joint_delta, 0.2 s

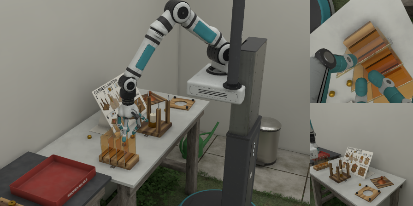R joints -54 43 102 0 35 54, 371 436 197, 0 0 -100, 100 1 0, 24, tips 0 -23 147, 113 -37 129, 11 15 146, -11 15 147, -113 -36 129. Torso joints 839. Base. Camera -481 1839 1073, 41 -82 -41, -89 -45 -1

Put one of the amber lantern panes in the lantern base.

R500499501502498497495t500503498i499500500m497496498r503495498l501500501 B500500500
